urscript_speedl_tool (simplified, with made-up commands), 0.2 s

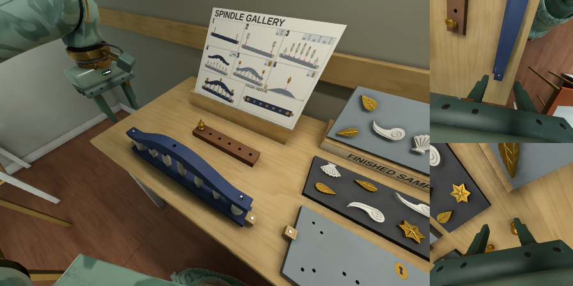R 741 371 58, -2 100 0, 81 1 59, 53. L -240 255 327, 1 100 -1, -56 0 -83, 54. Base. Head 13 50. Camera 451, 0 76 64, 100 0 0

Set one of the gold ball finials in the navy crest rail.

right: speedl(in_tool([-0.135, 0.093, 0.041, 0.00, 0.00, 0.00]), a=5)
right: rq_move(131)
left: speedl(in_tool([-0.222, 0.002, 0.024, 0.00, 0.00, 0.00]), a=5)
left: rq_move(130)
set_base([0.000, 0.000, 0.00])
set_head([0.00, 0.00])
